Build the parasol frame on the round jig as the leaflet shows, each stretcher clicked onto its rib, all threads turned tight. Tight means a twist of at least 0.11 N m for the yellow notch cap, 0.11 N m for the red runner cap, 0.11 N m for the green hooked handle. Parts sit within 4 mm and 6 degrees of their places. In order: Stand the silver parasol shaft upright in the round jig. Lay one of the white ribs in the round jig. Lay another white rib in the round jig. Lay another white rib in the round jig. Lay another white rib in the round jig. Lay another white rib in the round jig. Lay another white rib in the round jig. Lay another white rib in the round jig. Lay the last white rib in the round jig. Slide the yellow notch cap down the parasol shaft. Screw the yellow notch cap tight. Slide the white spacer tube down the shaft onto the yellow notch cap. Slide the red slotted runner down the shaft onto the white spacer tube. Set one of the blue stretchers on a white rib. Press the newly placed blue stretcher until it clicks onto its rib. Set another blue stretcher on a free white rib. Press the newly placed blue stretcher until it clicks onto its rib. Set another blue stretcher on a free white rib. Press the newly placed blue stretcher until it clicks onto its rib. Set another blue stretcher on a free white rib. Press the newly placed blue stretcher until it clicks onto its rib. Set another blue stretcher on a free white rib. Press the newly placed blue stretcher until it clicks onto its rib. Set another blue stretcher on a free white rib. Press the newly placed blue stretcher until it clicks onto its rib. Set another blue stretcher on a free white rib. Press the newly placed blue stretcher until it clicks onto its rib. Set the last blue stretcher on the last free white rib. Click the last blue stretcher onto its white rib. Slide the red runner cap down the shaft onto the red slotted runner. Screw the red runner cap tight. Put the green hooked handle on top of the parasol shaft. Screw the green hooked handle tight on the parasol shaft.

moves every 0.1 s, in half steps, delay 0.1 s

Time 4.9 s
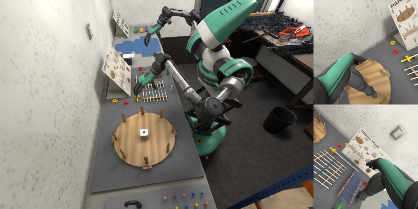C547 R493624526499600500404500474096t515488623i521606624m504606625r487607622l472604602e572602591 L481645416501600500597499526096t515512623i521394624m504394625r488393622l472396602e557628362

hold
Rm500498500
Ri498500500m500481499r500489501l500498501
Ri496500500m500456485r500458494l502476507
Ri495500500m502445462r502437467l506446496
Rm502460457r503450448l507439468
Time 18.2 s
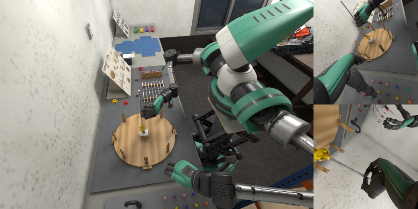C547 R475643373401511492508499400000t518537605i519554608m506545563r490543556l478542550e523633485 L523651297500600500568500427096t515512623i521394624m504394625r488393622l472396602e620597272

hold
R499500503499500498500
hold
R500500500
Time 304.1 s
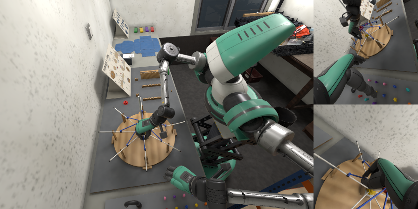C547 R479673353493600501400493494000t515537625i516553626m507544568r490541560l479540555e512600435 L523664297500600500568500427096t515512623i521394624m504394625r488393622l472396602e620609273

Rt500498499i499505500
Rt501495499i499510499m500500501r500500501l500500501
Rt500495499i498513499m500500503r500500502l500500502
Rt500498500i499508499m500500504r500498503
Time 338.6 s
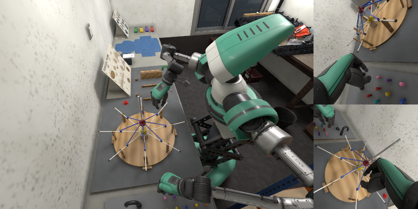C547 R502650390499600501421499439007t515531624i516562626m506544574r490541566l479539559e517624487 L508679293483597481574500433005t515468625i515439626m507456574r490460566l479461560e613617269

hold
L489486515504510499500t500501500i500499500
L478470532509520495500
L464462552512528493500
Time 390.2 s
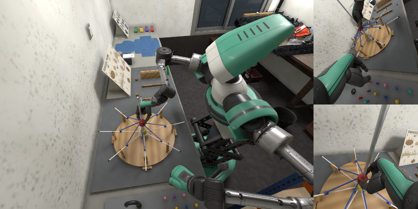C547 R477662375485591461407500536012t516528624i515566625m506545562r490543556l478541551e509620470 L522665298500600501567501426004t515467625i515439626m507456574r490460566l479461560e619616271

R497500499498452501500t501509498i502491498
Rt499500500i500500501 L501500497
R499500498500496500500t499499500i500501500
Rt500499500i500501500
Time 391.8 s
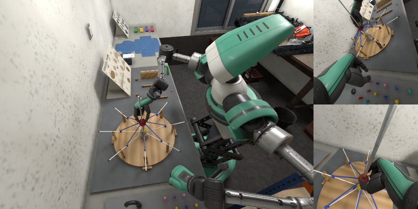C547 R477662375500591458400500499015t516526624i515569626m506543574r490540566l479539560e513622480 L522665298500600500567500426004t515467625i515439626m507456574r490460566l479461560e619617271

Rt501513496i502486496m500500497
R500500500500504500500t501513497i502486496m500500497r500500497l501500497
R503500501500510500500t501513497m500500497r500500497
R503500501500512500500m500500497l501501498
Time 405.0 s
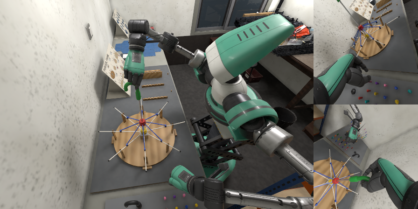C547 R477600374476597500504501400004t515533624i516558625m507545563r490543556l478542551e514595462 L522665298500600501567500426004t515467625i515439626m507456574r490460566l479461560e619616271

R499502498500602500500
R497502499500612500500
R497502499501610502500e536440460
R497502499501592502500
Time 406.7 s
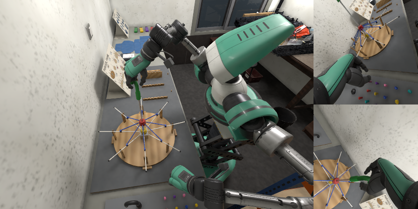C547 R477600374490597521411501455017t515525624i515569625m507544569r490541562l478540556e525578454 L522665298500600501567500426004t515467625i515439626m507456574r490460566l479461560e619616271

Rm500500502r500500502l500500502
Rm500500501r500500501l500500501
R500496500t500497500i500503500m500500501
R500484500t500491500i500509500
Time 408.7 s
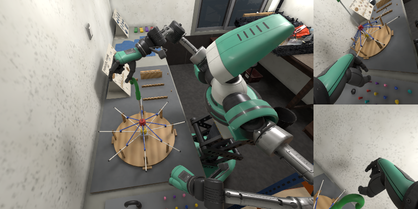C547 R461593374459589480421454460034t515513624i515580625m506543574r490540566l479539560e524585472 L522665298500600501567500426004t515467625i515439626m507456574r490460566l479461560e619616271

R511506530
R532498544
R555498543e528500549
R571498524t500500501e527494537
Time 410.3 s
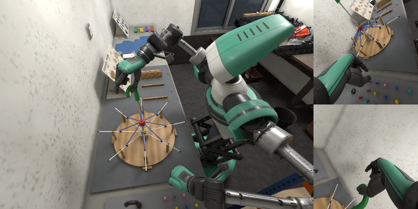C547 R466594360465589471434455441035t516512624i515580625m506543574r490540566l479539560e521587468 L522665298500600501567500426004t515467625i515439626m507456574r490460566l479461560e619616271

Rt499502500
Rt498501500
hold
R500498504
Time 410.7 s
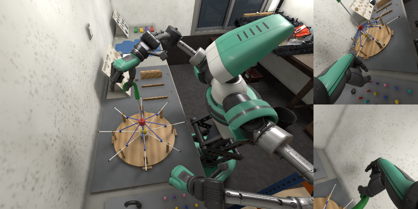C547 R463595362466589469436454439033t516514624i515580625m506543574r490540566l479539560e519590470 L522665298500600501567500426004t515467625i515439626m507456574r490460566l479461560e619616271

R492498529500496500500
R487500556500488500500
R502502572500484500500t499499501e512528564
R524500572500484500500e519524567
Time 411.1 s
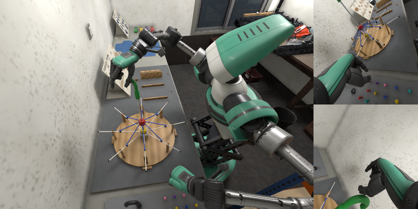C547 R462594370468589467439454435032t516515624i515580625m506543574r490540566l479539560e520593474 L522665298500600501567500426004t515467625i515439626m507456574r490460566l479461560e619616271

R549498556500484500500e524520562
R567500536502484499500e524516551
R576500507502484499500e519506531
R575498482501484497500
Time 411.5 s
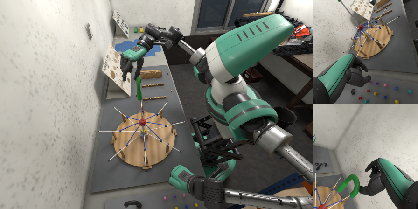C547 R473595380471589464447454429033t514514625i515580625m506543574r490540566l479539560e524597487 L522665298500600501567500426004t515467625i515439626m507456574r490460566l479461560e619616271

R563500459499484498500t501499499
R547500439500486500500
R523500427500484500500
R498500423499484498500
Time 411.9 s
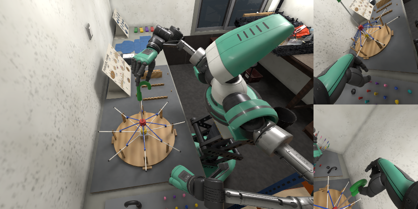C547 R485595370475589461456454423034t514513624i515580625m506543574r490540566l479539560e524596486 L522665298500600500567500426004t515467625i515439626m507456574r490460566l479461560e619616271

R470502432499484498500e470498439
R449500447500486500500t502501500
R435500471500486500500
R428502498498486501500t501502500
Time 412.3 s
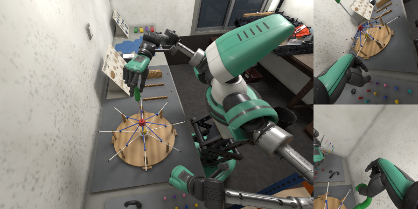C547 R478595357481589459464455418035t516512624i515580625m506543574r490540566l479539560e517596473 L522665298500600500567500426004t515467625i515439626m507456574r490460566l479461560e619616271

R432500524498484501500
R443500548500484500500t499502501
R465500565501486502500t498501501
R489500573499486503500e508522542
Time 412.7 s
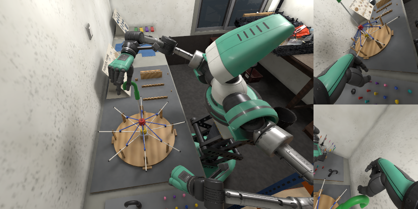C547 R465595363486589457474455415032t517514624i515580625m506543574r490540566l479539560e513603468 L522665298500600501567500426004t515467625i515439626m507456574r490460566l479461560e619616271

R519500572498484501500t498500500
R541500563500484500500t498499500
R561500543502484499500t499499500
R574500521502484499500
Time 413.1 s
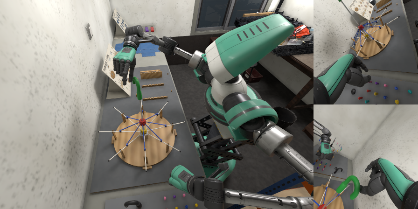C547 R470595377490589455484454413032t514515625i515580625m506543574r490540566l479539560e515607478 L522665298500600501567500426004t515467625i515439626m507456574r490460566l479461560e619616271

R577498494501484497500t501498499
R570498469499484498500e502492499
R552500446500484500500e491488476 Le497506499
R534500433500484500500t502499500
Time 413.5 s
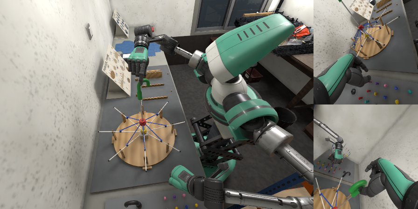C547 R485595374495589455494454411034t514513624i515580625m506543574r490540566l479539560e517608483 L522665298500600501567500426004t515467625i515439626m507456574r490460566l479461560e619616271

R508502426501484497500
R481498428500486500500
R456500442500490500500t501502500
R442500460498494501500
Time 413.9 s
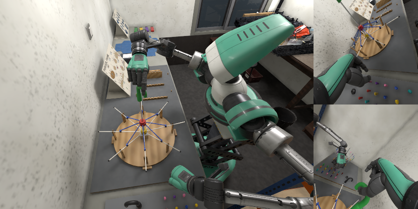C547 R485595359500589455504455411036t516511624i515580625m506543574r490540566l479539560e512607470 L522665298500600500567500426004t515467625i515439626m507456574r490460566l479461560e619617271

R443500481e490496452
R454500498500500500500t500502500e499492475
R472500504t499502500e500496489
hold
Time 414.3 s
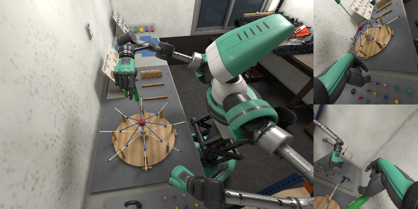C547 R475595356502589455505455411033t517514624i515580625m506543574r490540566l479539560e509607459 L522665298500600501567500426004t515467625i515439626m507456574r490460566l479461560e619616271

hold
hold
Rt499499500
hold
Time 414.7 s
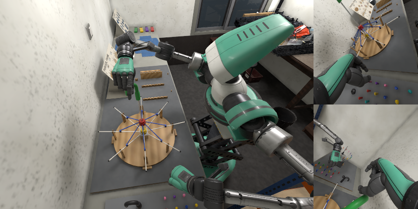C547 R474595356502589455505455411032t516514624i515580625m506543574r490540566l479539560e509606458 L522665298500600501567500426004t515467625i515439626m507456574r490460566l479461560e619617271

hold
R501498502
hold
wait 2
R502486499t500505500i500495500
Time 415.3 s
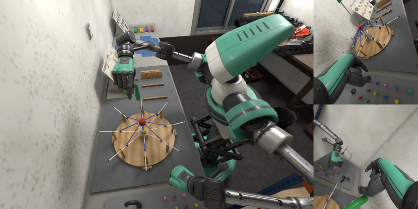C547 R474595356502589455505455411033t515514624i515580625m506543574r490540566l479539560e509606459 L522665298500600501567500426004t515467625i515439626m507456574r490460566l479461560e619617271

R500474500
R500466504504500500500i500495500
R500468511513498501500t500504500i500496500m500500499
R500480522524498501500t500501500i500499500m499500500
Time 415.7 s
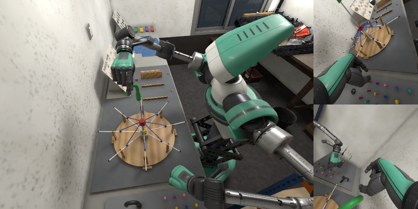C547 R474590357502590457506457410026t515518624i515575626m506543574r490540566l479539560e510604456 L522665298500600501567500426004t515467625i515439626m507456574r490460566l479461560e619617271

R499494530535500502500t500502500i500497500
R497504536542500503500t500499500i500501500
R495508538545498504500
R498516533537498503500t500499500m501500500
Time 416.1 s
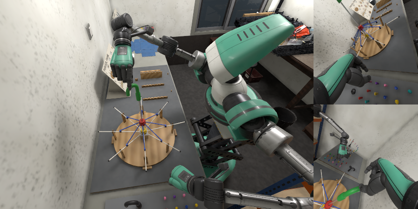C547 R473590365500598482507482402024t515520624i515574626m506543574r490540566l479539560e513595449 L522665298500600500567500426004t515467625i515439626m507456574r490460566l479461560e619617271

R499522526529500502500
R499530515518500502500
R498534507e496506517
R499532503
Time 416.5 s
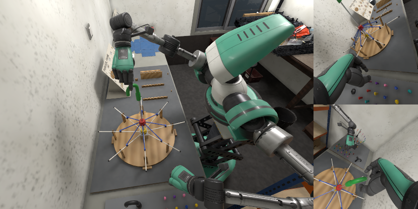C547 R473595370499600500507500400025t515519624i515575626m507543574r490540566l479539560e515592445 L522665298500600501567500426004t515467625i515439626m507456574r490460566l479461560e619617271

R501522502500502500500t500503500i500497500
R502512499500512500500
R500502500500522500500t500507499i500493499m500500498r500500499l500500499
R499498503500532500500t500499500i500499500m499500500r500500501l501500500
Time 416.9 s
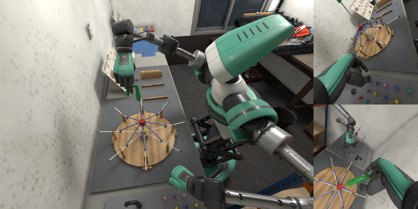C547 R473599370499600500502500400021t515521624i515572626m507543574r490540566l479539560e514594449 L522665298500600501567500426004t515467625i515439626m507456574r490460566l479461560e619617271

R498498505500540500500t500503500i500496499r500501500
R497500508500552500500t500500501i500501500r500500501
R495500510500560500500t500502500i500497500r500500499e518478540
R496498512499564503500t500506499i500493499m500500498r500500498l500500498e523470536
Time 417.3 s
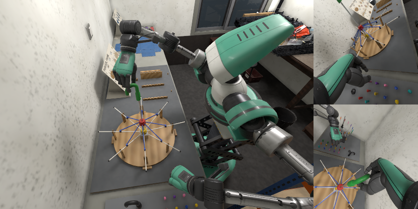C547 R472599371500600501469500405018t515523624i516570625m506543574r490540566l479539560e515592456 L522665298500600501567500426004t515467625i515439626m507456574r490460566l479461560e619617271

R497498514499564503500t500504499i500495499m501500497r500500497e523470527
R499498513500564500500m501500497r500500497l500500497e523470515
R499498509500564500500m500500497r500500497e522468502
R498498507500552500500t503503500i500497500r500501498l500501498e520472497
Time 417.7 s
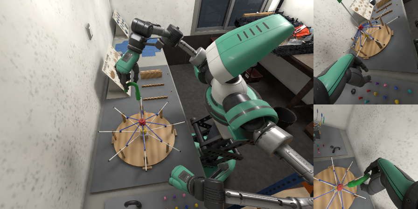C547 R472599374499600501429500429017t512524624i516569625m507543571r490540563l479539557e520586462 L522665298500600501567500426004t515467625i515439626m507456574r490460566l479461560e619617271

R500498506500538500500t504502500m500501499
R500498504500522500500i499498500
R501500502500504500500t504502500m500500501r500500501l500500501
R499500498500478500500t505501500i499500499m500500502r500500502
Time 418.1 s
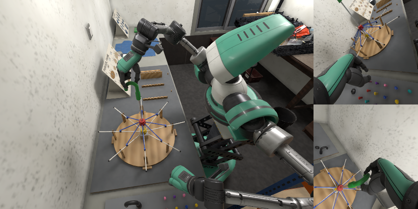C547 R471599374499600501415500448019t510523624i516569626m507544569r490541561l479540555e523582461 L522665298500600501567500426004t515467625i515439626m507456574r490460566l479461560e619617271

R500498496500456500500t505498501i499503500m500500503r500499503l500499503
R500500496500438500500t504497500i499505500m500499503r500499503
R500500496500434500500t502497500i499505500m500500502r500500502l500499503e476530494
R499500496500456500500m500500502r500500502
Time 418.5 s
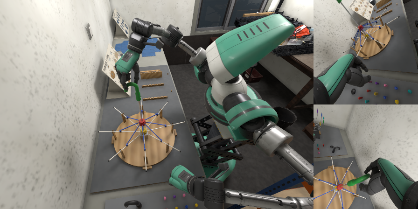C547 R472599374499600501438500421022t515521624i515573625m506543573r490540565l478539558e520586462 L522665298500600501567500426004t515467625i515439626m507456574r490460566l479461560e619617271

Ri500501500
hold
hold
R501486502
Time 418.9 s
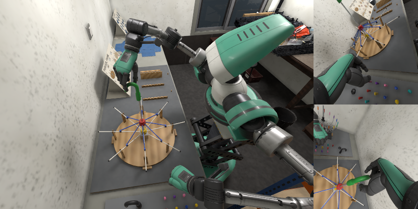C547 R471599373499600501449500414024t515520624i515575625m506543574r490540566l478539560e518589461 L522665298500600501567500426004t515467625i515439626m507456574r490460566l479461560e619617271

R501472502
R504460505
R508454514497502499500t500497500i500502500
R514460542495508498500t500491500i500508500
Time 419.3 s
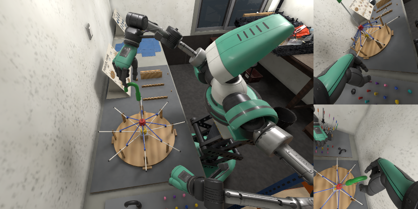C547 R472593374499600500449500414025t515520624i515575625m506543574r490540566l478539560e519587459 L522665298500600501567500426004t515467625i515439626m507456574r490460566l479461560e619617271

R521472571490512497500t500486500i500513500e518498570
R529488598485514495500t500485500i500515500e526514608
R537502612483516494500e533530625
R539512613485518495500e540540622
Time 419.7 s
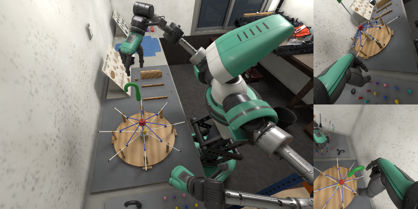C547 R477589390501600492441494419047t515505624i515590626m506543574r490540566l478539560e522587472 L522665298500600501567500426004t515467625i515439626m507456574r490460566l479461560e619617271

R543518612490520497500e550538607
R545522607501520497500
R546522604511520500500
R548520602517520500500
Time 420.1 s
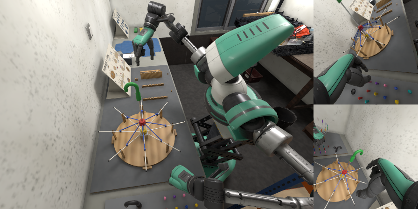C547 R486593413500599487430491429052t515501624i515592625m506543574r490540566l478539560e533595496 L522665298500600501567500426004t515467625i515439626m507456574r490460566l479461560e619617271

R548520597521518498500
R544516582517514500500
R534510560513510499500
R519506531
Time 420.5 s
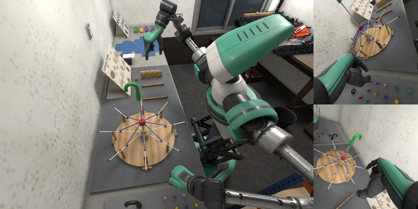C547 R496597432498600498422498438052t515501624i515592625m506543574r490540566l478539560e543601507 L522665298500600501567500426004t515467625i515439626m507456574r490460566l479461560e619617271

R506502510
hold
hold
hold
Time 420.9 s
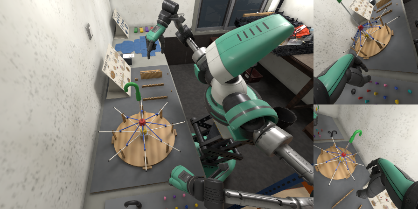C547 R497597435499600500421500439052t515501624i515592625m506543574r490540566l478539560e545603509 L522665298500600501567500426004t515467625i515439626m507456574r490460566l479461560e619617271

hold
Lt500505500i500495500
Lt500511500i500490500
Lt500515500i499485500
Lt500517500i499483500
Li500487500
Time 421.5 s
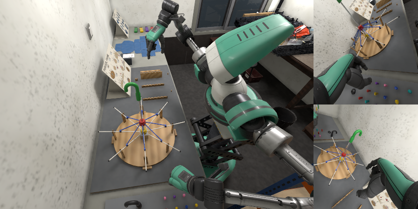C547 R497597435499600501421500438052t515501624i515592625m506543574r490540566l478539560e545602509 L522665298500600501567500426019t515477625i515430626m507456574r490460566l479461560e619617271

Lt500507500
hold
hold
hold
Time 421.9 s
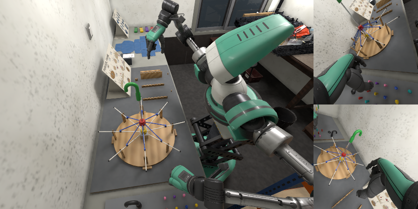C547 R497597435499600501421500438052t515501624i515592625m506543574r490540566l478539560e545602509 L522665298500600501567500426037t515489625i515417626m507456574r490460566l479461560e619617271

hold
hold
hold
hold
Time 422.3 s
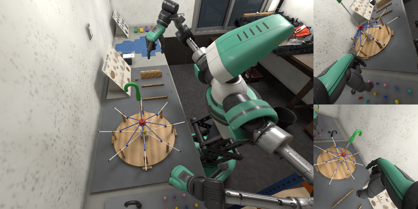C547 R497597435499600501421500438052t515501624i515592625m506543574r490540566l478539560e545602509 L522665298500600501567500426037t515489625i515417626m507456574r490460566l479461560e619617271

hold
hold
hold
hold
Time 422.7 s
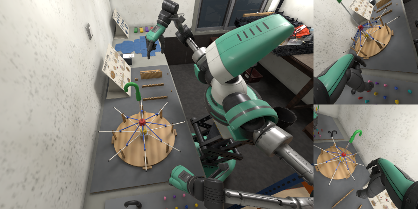C547 R497597435499600501421500438052t515501624i515592625m506543574r490540566l478539560e545602509 L522665298500600501567500426037t515489625i515417626m507456574r490460566l479461560e619617271

done
